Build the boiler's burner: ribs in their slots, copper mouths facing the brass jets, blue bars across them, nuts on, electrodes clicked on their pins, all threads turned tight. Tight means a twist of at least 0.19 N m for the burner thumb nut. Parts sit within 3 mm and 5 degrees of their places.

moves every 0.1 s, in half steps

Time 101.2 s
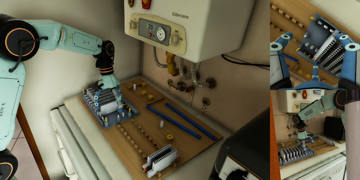C532 R477622424514597480446524581125t500427646i559537648m442537648e423532369

R504472491500510500500i504499499m496500499
R508468481500522500500
R515472464500542500500
R523480448500562502500m498500500
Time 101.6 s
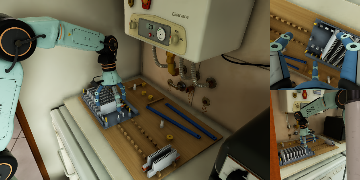C532 R479617419511597478461524589128t500427646i562536647m439536647e423531366

R527490437500578502500
R531498429500590500500
R533500428498594500500
R532500434498594500500
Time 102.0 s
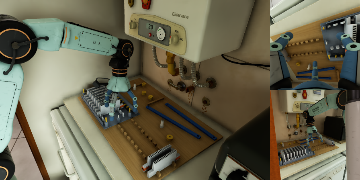C532 R485616405495597477522523595129t500427646i562536647m437537647e426531364

R533502438498594500500
R534500442500590500500
R537500447500588500500
R541502448498590500500
